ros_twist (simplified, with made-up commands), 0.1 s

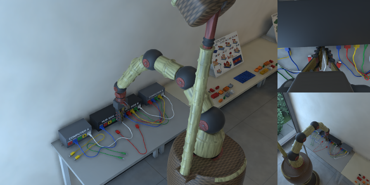R 688 103 47, 1 0 -100, 10 -100 0, 10. Base. Camera -592 879 1423, 65 -46 -61, -57 -82 3

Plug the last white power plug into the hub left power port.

twist: {linear: {x: 0.056, y: 0.007, z: 0.009}, angular: {x: 0.00, y: 0.00, z: 0.00}}
gripper: {position: 0.006}
cmd_vel: {linear: {x: 0.000, y: 0.000}, angular: {z: 0.00}}
